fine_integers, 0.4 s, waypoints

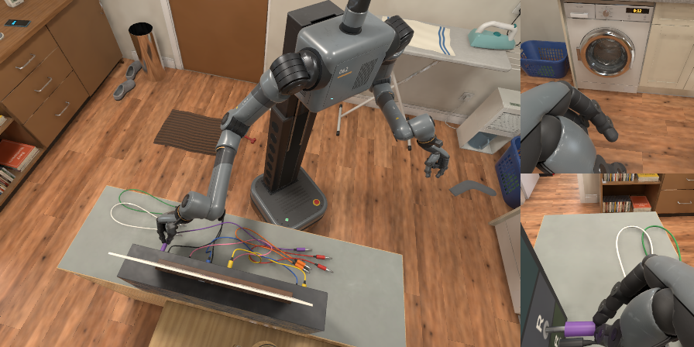R 177 -759 109, 38 -40 -84, -90 -38 -22, 0, tips 15 39 123, 24 53 125, 6 44 68, -13 41 60. L 482 240 167, 48 -30 -83, -35 -93 14, 12, tips 17 -27 123, 25 -66 125, 6 -44 75, -13 -40 67. Base. Camera 594 -684 1076, -43 31 -85, 52 85 5
17700,-75920,10866,23736,-16798,8488,0,1527,3934,12320,2397,5266,12481,560,4381,6808,-1333,4126,6032,48188,23969,16682,27599,-4388,7932,1184,1716,-2661,12324,2525,-6608,12459,560,-4381,7464,-1310,-4020,6676,0,0,0

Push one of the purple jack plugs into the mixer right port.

18915,-76950,10941,23742,-16776,8517,0,1716,4416,12204,2310,4799,12268,560,4386,6848,-1324,4127,6048,48211,23937,16679,27604,-4389,7928,1188,1673,-2602,12311,2534,-6600,12460,560,-4374,7388,-1327,-3984,6658,-17,0,-19
